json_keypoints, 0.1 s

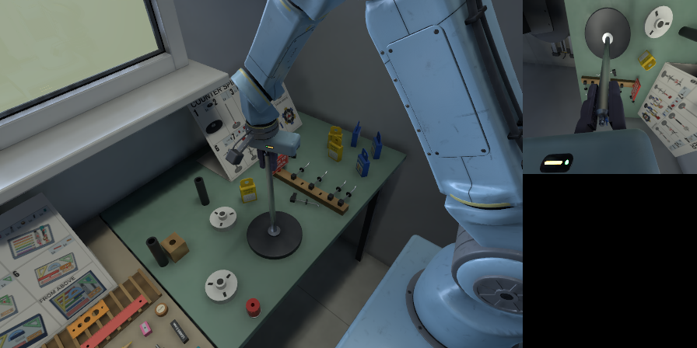R 503 -6 279, 0 0 -100, 94 33 0, 15. Base. Camera 126 354 738, 54 -49 -69, -73 -68 -8
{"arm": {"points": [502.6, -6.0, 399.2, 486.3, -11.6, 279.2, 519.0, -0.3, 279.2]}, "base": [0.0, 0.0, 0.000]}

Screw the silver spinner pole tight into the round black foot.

{"arm": {"points": [503.2, -9.4, 399.2, 492.7, -7.0, 279.3, 512.5, -10.0, 279.1]}}
